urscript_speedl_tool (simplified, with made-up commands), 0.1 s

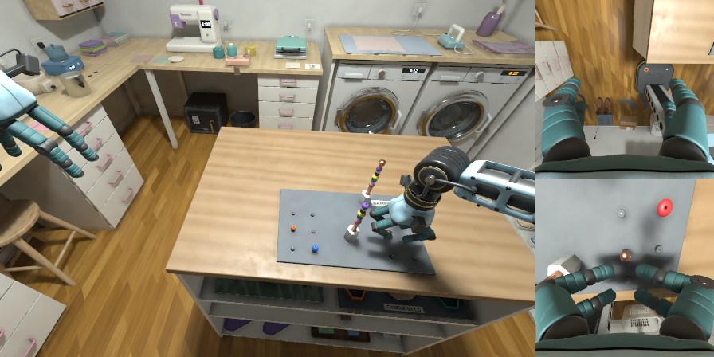R 308 509 300, 0 100 0, 98 0 -18, 23, tips 19 -19 109, 19 20 109, -19 19 109, -19 -19 109. L -350 240 273, 0 100 0, 100 0 -9, 112, tips 19 66 131, 19 -66 131, -19 -66 131, -19 66 131. Base. Camera 563, 0 72 70, 100 0 0

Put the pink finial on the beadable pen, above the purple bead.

right: speedl(in_tool([0.001, 0.004, 0.033, 0.00, 0.00, 0.00]), a=5)
right: rq_move(202)
right: set_thumb([0.000, 0.000, 0.000])
right: set_index([0.000, 0.000, 0.000])
right: set_middle([0.000, 0.000, 0.000])
right: set_ring([0.000, 0.000, 0.000])
left: speedl(in_tool([0.000, 0.000, 0.000, 0.00, 0.00, 0.00]), a=5)
left: rq_move(0)
left: set_thumb([0.000, 0.000, 0.000])
left: set_index([0.000, 0.000, 0.000])
left: set_middle([0.000, 0.000, 0.000])
left: set_ring([0.000, 0.000, 0.000])
set_base([0.000, 0.000, 0.00])
